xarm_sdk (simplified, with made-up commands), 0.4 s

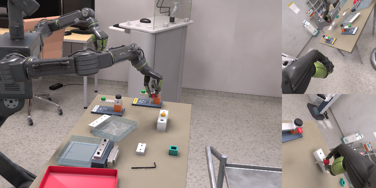R 640 -108 134, 1 -25 -97, 99 11 -2, 3, tips 15 34 124, 20 59 126, 6 45 63, -10 42 56, -22 41 51. L 386 385 203, 1 0 -100, -70 71 0, 0, tips 15 -42 124, 24 -50 125, 6 -50 125, -10 -41 60, -21 -40 55. Base. Camera 391 -1674 759, 11 92 -37, 99 -10 5
right.set_servo_cartesian([640.5, -108.4, 133.7, -178.7, 14.3, 96.7])
right.set_gripper_position(25)
right.move_thumb(14.5, 34.0, 123.8)
right.move_index(20.0, 59.0, 125.5)
right.move_middle(6.2, 44.7, 63.2)
right.move_ring(-10.3, 41.5, 56.3)
right.move_little(-21.6, 40.9, 51.3)
left.set_servo_cartesian([385.9, 385.0, 202.6, -179.9, 0.3, -135.6])
left.set_gripper_position(0)
left.move_thumb(15.2, -41.6, 124.2)
left.move_index(24.0, -49.9, 125.3)
left.move_middle(6.0, -49.7, 125.3)
left.move_ring(-9.8, -41.0, 60.0)
left.move_little(-21.3, -39.9, 54.5)
base.move(0.0, 0.0, 0.0)

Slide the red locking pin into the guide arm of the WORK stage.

right.set_servo_cartesian([586.4, -113.2, 144.7, -175.9, -1.0, 90.0])
right.set_gripper_position(0)
right.move_thumb(20.5, 54.0, 116.7)
right.move_index(19.7, 38.6, 116.5)
right.move_middle(6.2, 45.5, 62.2)
right.move_ring(-10.2, 43.5, 55.4)
right.move_little(-21.6, 41.9, 50.4)
left.set_servo_cartesian([386.0, 385.4, 202.3, -179.9, 0.2, -135.6])
left.set_gripper_position(3)
left.move_thumb(15.9, -45.1, 123.2)
left.move_index(23.0, -47.8, 124.2)
left.move_middle(6.0, -48.5, 124.2)
left.move_ring(-9.9, -40.7, 59.8)
left.move_little(-21.0, -39.8, 54.9)
base.move(0.0, -0.1, 0.0)
